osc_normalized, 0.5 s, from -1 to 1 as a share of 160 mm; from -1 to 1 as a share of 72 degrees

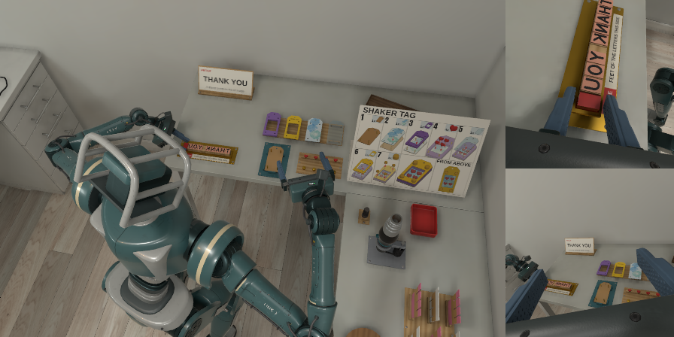R 363 -294 419, 71 68 -20, 69 -72 0, 110. L 430 250 34, 25 -66 -70, -94 -35 0, 36. Base. Camera -229 -575 1434, 42 32 -85, 53 -85 -6

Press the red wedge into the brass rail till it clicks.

[0.000, 0.000, 0.000, 0.000, 0.000, 0.000, -1.00, 0.041, 0.029, 0.252, 0.000, 0.000, 0.000, -0.11, 0.000, 0.000, 0.000]
